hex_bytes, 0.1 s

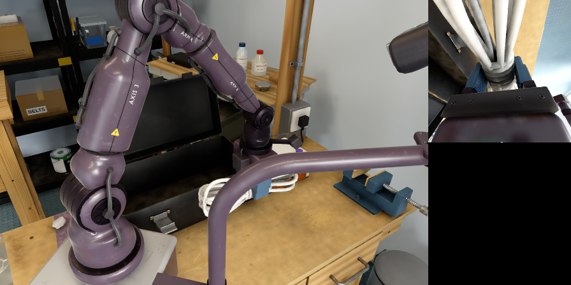R 87 473 581, 0 100 0, 52 0 -86, 52. Camera 661, 0 53 85, 100 0 0

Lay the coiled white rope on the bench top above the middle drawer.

81C84C9058008008008D0
